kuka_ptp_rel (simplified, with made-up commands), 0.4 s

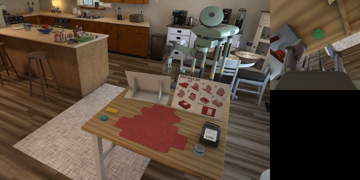R joints 73 99 -79 110 -77 97 -134, 662 -132 144, 0 1 -100, -14 -99 -1, 76. Torso joints 613. Base. Camera 2201 1062 927, -59 -65 -48, -75 66 2

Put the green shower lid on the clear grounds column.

PTP_REL {A1 1.28, A2 -5.23, A3 -7.28, A4 0.86, A5 -7.46, A6 -4.98, A7 -1.80}
